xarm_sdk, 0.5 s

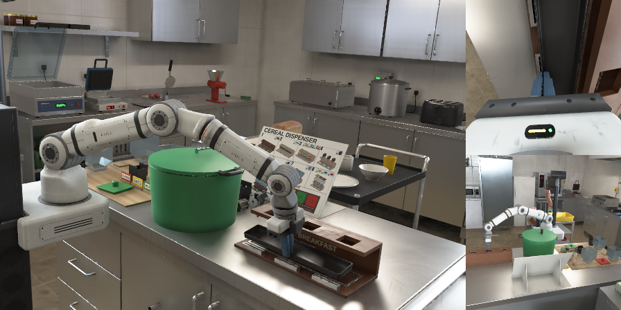R 383 -671 58, 21 -1 -98, 98 0 21, 2. Base. Camera -625 -1393 641, 70 67 -25, 70 -72 5
arm.set_servo_cartesian([382.6, -670.6, 57.6, 168.1, 0.3, 89.9])
arm.set_gripper_position(16)
base.move(0.0, 0.0, 0.0)

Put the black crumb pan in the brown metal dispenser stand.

arm.set_servo_cartesian([402.4, -670.8, 52.9, 168.4, 0.6, 89.9])
arm.set_gripper_position(0)
